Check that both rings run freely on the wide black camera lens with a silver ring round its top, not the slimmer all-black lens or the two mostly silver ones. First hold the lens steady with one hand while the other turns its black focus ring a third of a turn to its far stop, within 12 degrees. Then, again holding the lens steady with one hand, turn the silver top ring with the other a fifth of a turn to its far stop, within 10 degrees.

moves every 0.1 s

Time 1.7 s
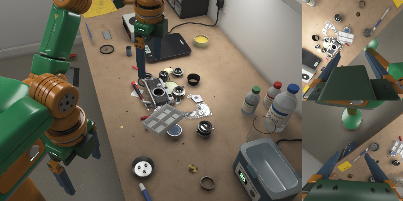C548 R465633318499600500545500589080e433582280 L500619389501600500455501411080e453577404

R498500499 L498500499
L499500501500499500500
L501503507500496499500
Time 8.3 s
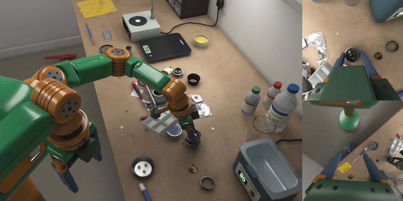C548 R466635318499600506551495586065e433584277 L536688383534594503510499400049e474632410

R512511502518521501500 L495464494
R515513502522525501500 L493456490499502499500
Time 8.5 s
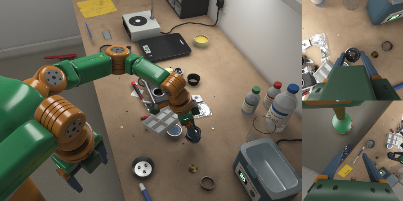C548 R468636318499599515561488579065e433586272 L536683382534594503510499400049e474630410

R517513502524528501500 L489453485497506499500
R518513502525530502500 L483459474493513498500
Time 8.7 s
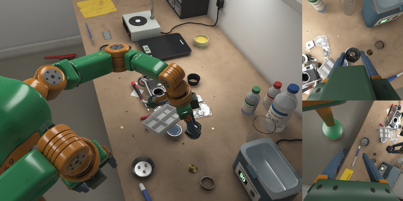C548 R473640319504594535578475558065e432591265 L534671378535594499506497400049e475628410

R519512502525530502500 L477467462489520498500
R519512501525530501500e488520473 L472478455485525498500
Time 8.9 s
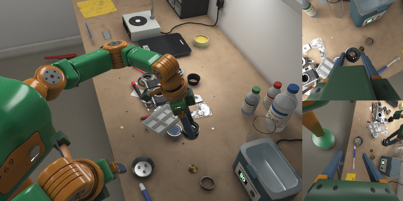C548 R477643319512586550589468533065e430596258 L529664371536593487492490401049e474626411

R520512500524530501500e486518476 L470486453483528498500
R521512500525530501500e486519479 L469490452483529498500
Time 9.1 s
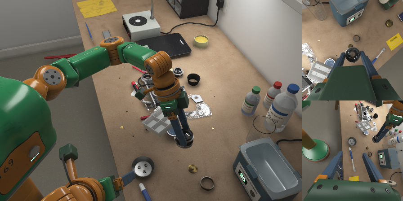C548 R481646320523576561594466507065e427600253 L524661361533589470472478406049e471624414

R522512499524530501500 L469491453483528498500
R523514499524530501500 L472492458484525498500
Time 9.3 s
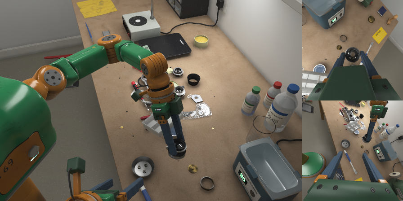C548 R485648320533568566594467487065e424603249 L519660353528586457458471414049e470624415

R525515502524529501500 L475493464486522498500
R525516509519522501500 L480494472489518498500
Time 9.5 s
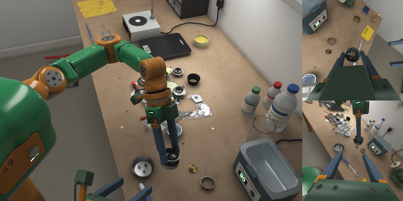C548 R492652320550553568586475455065e424605249 L513659343519579442441462429049e470624415

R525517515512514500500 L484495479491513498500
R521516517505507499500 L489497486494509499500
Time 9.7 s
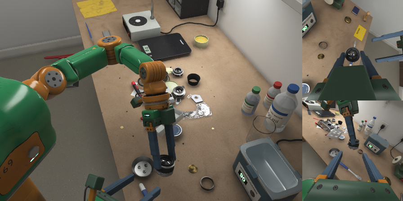C548 R497656323557547567581481444065e429604253 L510658338514575435433459438049e470625415

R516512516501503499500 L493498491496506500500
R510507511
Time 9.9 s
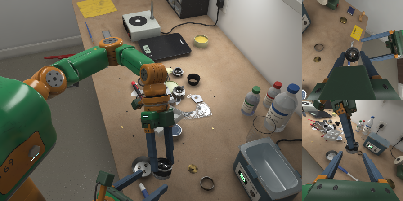C548 R501659327559546566579482442065e434604258 L509658336511573433430457442049e470626414

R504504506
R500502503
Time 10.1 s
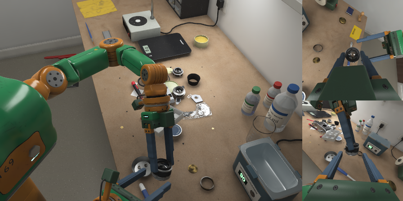C548 R503660328559546566579482442065e435604260 L509658336510573432430457443049e470626414

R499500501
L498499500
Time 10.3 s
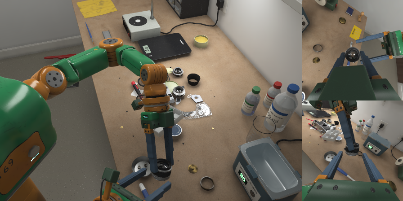C548 R503660328559546566579482442065e436604260 L508658336510573432430457443049e470626414

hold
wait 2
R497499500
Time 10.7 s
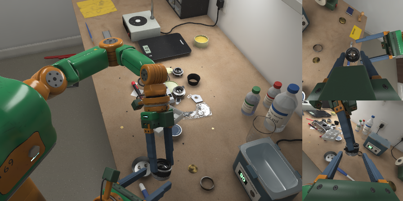C548 R503660329559546566579481442065e436604260 L508658336510573432430457443049e470626414

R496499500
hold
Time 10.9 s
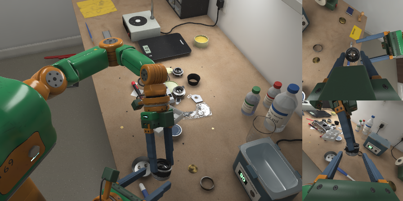C548 R502660329559546566579481442065e436603260 L508658336510573432430457443049e470626414

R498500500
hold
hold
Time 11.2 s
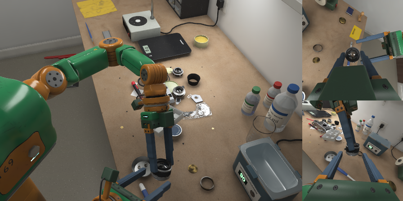C548 R502660329559546566579481442065e436603261 L508658336510573432430457443049e470626414

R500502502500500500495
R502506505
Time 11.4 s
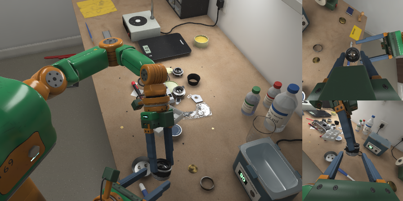C548 R503661329559546566579481442060e436604261 L508658336510573432430457443049e470626414

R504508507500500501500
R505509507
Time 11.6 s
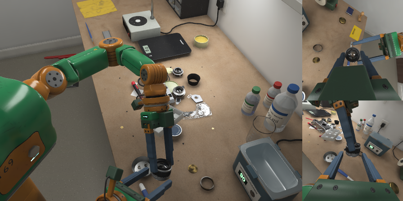C548 R504663331559547566579482442060e437605262 L508658336510573432430457443049e470626414

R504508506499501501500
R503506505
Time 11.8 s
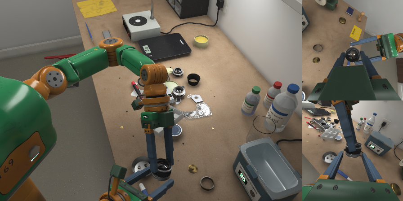C548 R505664332559548566579482442060e439606264 L508658336510573432430457443049e470626414

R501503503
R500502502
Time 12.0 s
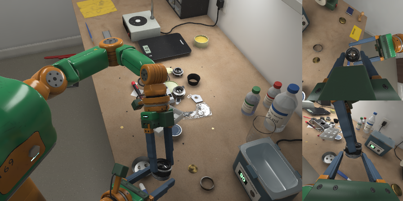C548 R506665333559548565579482441060e440607266 L508658336510573432430457443049e470626414

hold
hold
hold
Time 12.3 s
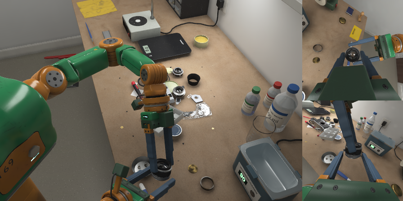C548 R506665333559548565579482441060e440607266 L508658336510573432430457443049e470626414

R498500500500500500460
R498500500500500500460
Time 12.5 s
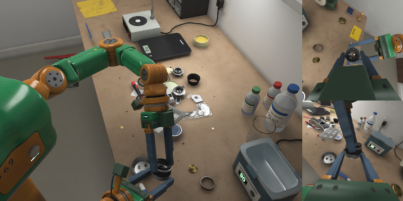C548 R506665333559548565579482441047e440607266 L508658336510573432430457443049e470626414

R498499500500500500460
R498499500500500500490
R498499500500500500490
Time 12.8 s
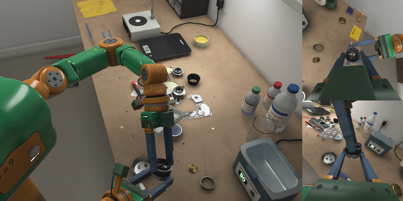C548 R506665333559548565579482441047e440607266 L508658336510573432430457443049e470626414

R498500500500500500490
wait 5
L498500499500500499523
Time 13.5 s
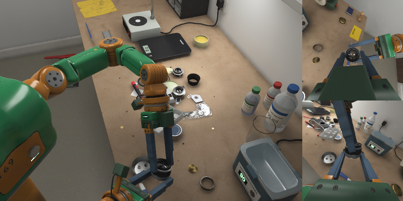C548 R506665333559548565579482441047e440607266 L508658336510573432430457443049e470626414

hold
hold
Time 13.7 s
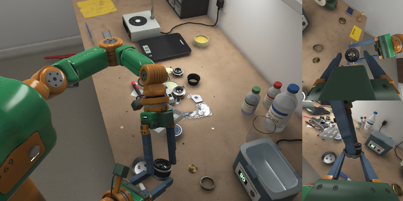C548 R506666333559549565579482442047e440607266 L508658336511573432430457443072e470626415

hold
R498498500501500499500 L499499500500502499500
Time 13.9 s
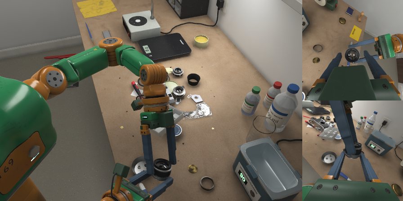C548 R506666333559548565579482441047e440607266 L508658336511573432430457443072e470626415

L499498500500506497500
L499497501500512494500
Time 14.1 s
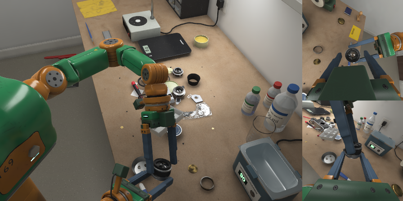C548 R506665333559548565579482441047e440607266 L508657336509572431425459447072e471627414

L499497501501517491500
L499496502501523488500e509503491
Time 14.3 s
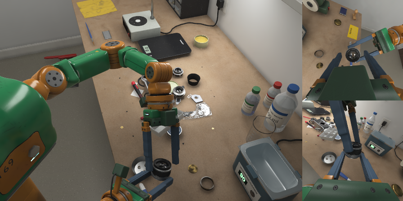C548 R506665333559548565579482441047e440607266 L509657336504572431416465459072e472628413

L499495502501528485500e511505488
L499496502501530483500
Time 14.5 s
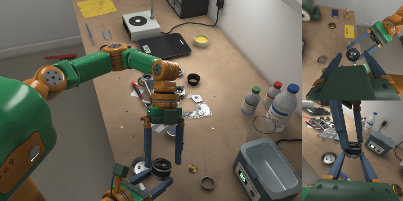C548 R506665333559548565579482441047e440607266 L509655337497572431406475478072e474628411

L499497502502531481500
L499497501502531480500
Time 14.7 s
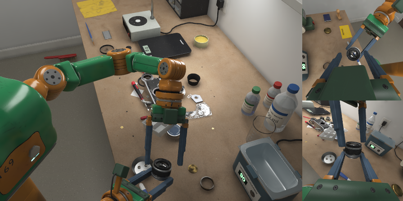C548 R506665333559548565579482441047e440607266 L509655337492574433401485495072e476630407

L498498500501530480500
L498499500500530480500
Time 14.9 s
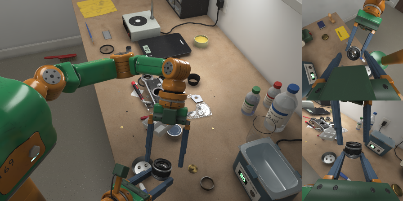C548 R506666333559548565579482441047e440607266 L509655338487576436403502523072e479630404

L498499501500530479500
L499500500500529478500
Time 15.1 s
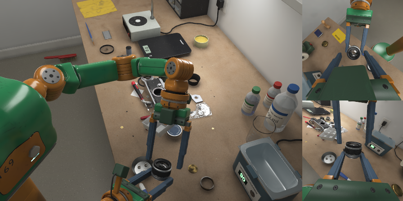C548 R506665333559548565579482441047e440607266 L509654338485578439412517544072e480631402

L499500499499528478500
L498501499498528478500
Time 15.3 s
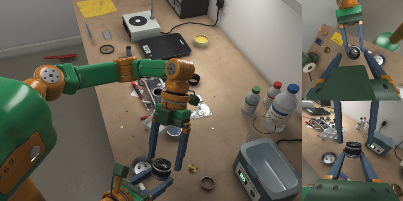C548 R506665333559548565579482441047e440607266 L509655338485579441422527557072e481631400

L498502499497528478500
L498502498497527479500
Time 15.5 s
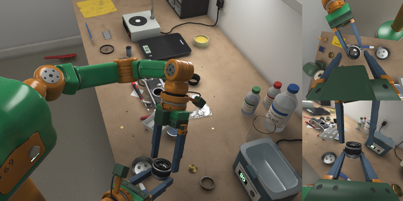C548 R506665333559548565579482441047e440607266 L509655337486581443446542573072e482631399

L498502498496524481500
L498503498497519484494
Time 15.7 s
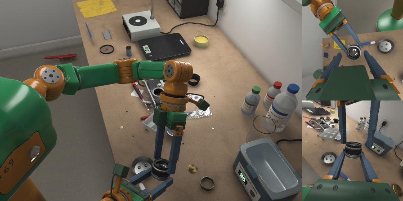C548 R506665333559548565579482441047e440607266 L509656337487581443461548578072e482631399

L498502498497514488500
L498501498498511492500
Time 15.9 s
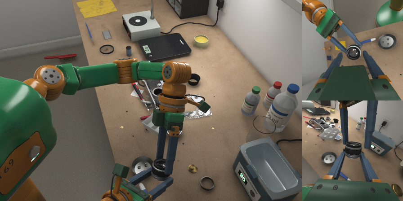C548 R506665333559548565579482441047e440607266 L508656337488581443477554581066e481632399

L498501499499507495497
L498500500500503497500
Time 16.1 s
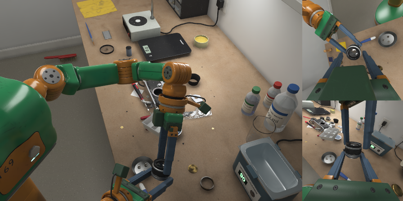C548 R506665333559548565579482441047e440607266 L508657337488581443482555582063e481632399

L498500500
L498500500500500500500
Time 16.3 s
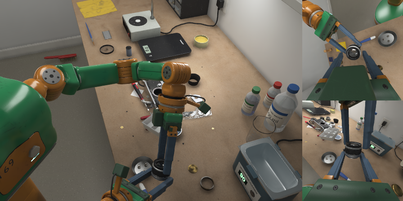C548 R506665333559548565579482441047e440607266 L508657337488581443482555582063e481632400

hold
hold
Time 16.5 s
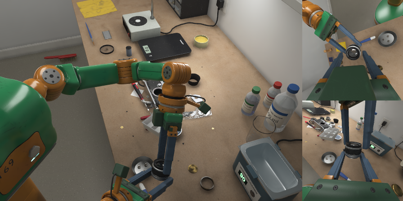C548 R506665333559548565579482441047e440607266 L508657337488581443482555582063e481632399

L497501498500499501500
L497502497500498501500
